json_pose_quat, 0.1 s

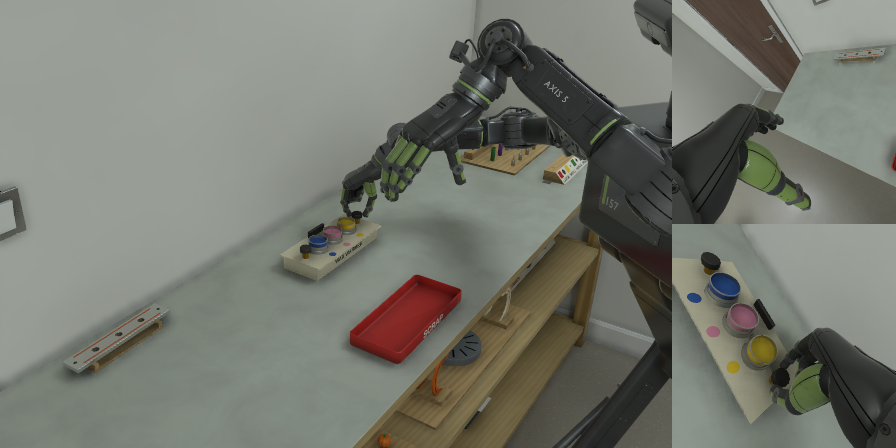R 397 -607 73, -1 -1 -100, 92 -40 0, 13, tips 15 28 124, 15 69 125, 6 43 66, -10 41 58, -22 40 53. L 533 45 451, 0 0 -100, -100 0 0, 96, tips 15 12 123, 21 -106 124, 4 -106 125, -13 -107 122, -28 -104 102. Base. Camera 964 928 885, -28 -84 -46, -95 31 0
{"right": {"position": [0.397, -0.607, 0.073], "rotation": [0.001, 0.837, 0.547, -0.005], "gripper": 0.013, "thumb": [0.015, 0.028, 0.124], "index": [0.015, 0.069, 0.125], "middle": [0.006, 0.043, 0.066], "ring": [-0.010, 0.041, 0.058], "little": [-0.022, 0.040, 0.053]}, "left": {"position": [0.533, 0.045, 0.451], "rotation": [0.000, 0.707, -0.707, -0.001], "gripper": 0.096, "thumb": [0.015, 0.012, 0.123], "index": [0.021, -0.106, 0.124], "middle": [0.004, -0.106, 0.125], "ring": [-0.013, -0.107, 0.122], "little": [-0.028, -0.104, 0.102]}, "base": [0.000, 0.000, 0.000]}

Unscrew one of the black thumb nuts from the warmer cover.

{"right": {"position": [0.398, -0.609, 0.073], "rotation": [0.003, 0.926, 0.377, -0.003], "gripper": 0.012, "index": [0.015, 0.067, 0.125], "middle": [0.007, 0.043, 0.066], "ring": [-0.010, 0.042, 0.058], "little": [-0.021, 0.040, 0.053]}, "left": {"position": [0.534, 0.044, 0.450], "rotation": [0.000, 0.707, -0.707, -0.002]}}
